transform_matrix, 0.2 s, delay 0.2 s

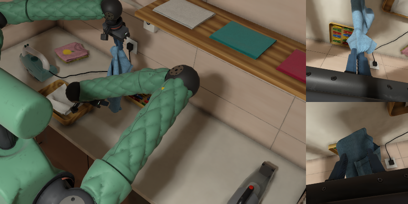R 649 227 186, 71 -1 -71, 0 100 0, 45. L 763 226 436, 26 0 -97, 1 100 0, 4. Base. Camera -229 -648 1340, 61 41 -68, 62 -78 8
right matrix: -0.708 0.005 0.706 0.649 0.000 1.000 -0.007 0.227 -0.706 -0.005 -0.708 0.186; gripper: 0.045
left matrix: -0.967 0.011 0.256 0.763 0.011 1.000 -0.003 0.226 -0.256 0.000 -0.967 0.436; gripper: 0.004
base: 0.000 0.000 0.000

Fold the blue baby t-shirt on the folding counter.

left matrix: -0.967 0.010 0.256 0.763 0.010 1.000 -0.002 0.226 -0.256 0.000 -0.967 0.436; gripper: 0.006
